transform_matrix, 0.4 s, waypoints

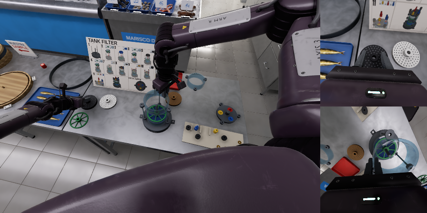R 483 -154 197, 1 -1 -100, -46 89 -1, 6. L 696 282 50, 63 -33 -71, -47 -88 0, 44. Base. Head -17 58. Camera 123 -19 711, 50 -15 -85, -29 -96 0
right matrix: -0.887 -0.461 0.005 0.483 -0.461 0.887 -0.005 -0.154 -0.002 -0.007 -1.000 0.197; gripper: 0.006
left matrix: 0.622 -0.468 0.628 0.696 -0.332 -0.884 -0.330 0.282 0.709 -0.003 -0.705 0.050; gripper: 0.044
base: 0.000 0.000 0.000
head: -0.295 1.018

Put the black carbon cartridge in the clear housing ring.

right matrix: -0.888 -0.461 0.003 0.484 -0.461 0.888 -0.001 -0.155 -0.002 -0.002 -1.000 0.156; gripper: 0.000
left matrix: 0.623 -0.468 0.627 0.696 -0.332 -0.884 -0.330 0.278 0.708 -0.002 -0.706 0.030
